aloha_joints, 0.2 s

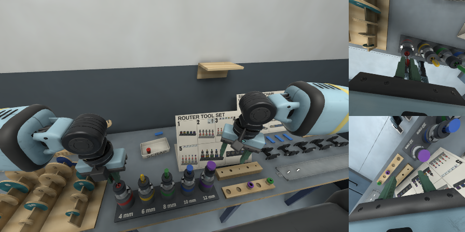R joints 129 63 -116 131 101 -82 101, 325 -272 236, 0 1 -100, 59 81 1, 58. L joints 111 40 -101 128 95 -83 85, 329 147 212, 1 2 -100, -1 -100 -2, 10. Torso joints 513. Base. Head -10 36. Camera 104 -16 605, 80 -15 -58, -18 -98 0
[1.941, 0.704, -1.764, 2.226, 1.666, -1.447, 1.489, 0.09, 2.243, 1.098, -2.031, 2.292, 1.756, -1.423, 1.758, 0.53, 0.513, 0.000, 0.000, 0.000, -0.179, 0.620]

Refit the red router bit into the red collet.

[1.931, 0.701, -1.769, 2.227, 1.652, -1.439, 1.493, 0.00, 2.242, 1.098, -2.031, 2.291, 1.756, -1.423, 1.757, 0.53, 0.513, 0.000, 0.000, 0.000, -0.179, 0.620]
